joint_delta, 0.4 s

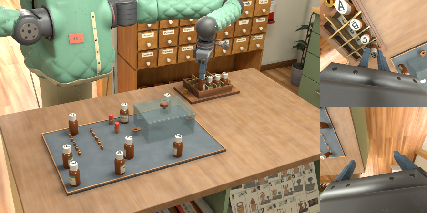R joints 0 110 10 106 112 -93 19, 598 -619 284, 0 0 -100, 0 -100 0, 110. L joints 93 69 -85 128 94 -95 -82, 591 328 112, 1 0 -100, 62 -78 1, 23. Torso joints 530. Base. Camera 1794 -727 861, -71 50 -50, 56 83 4

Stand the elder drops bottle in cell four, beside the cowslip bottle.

R500501501499501499499500 L504501471502486520500515 T498 B500500500
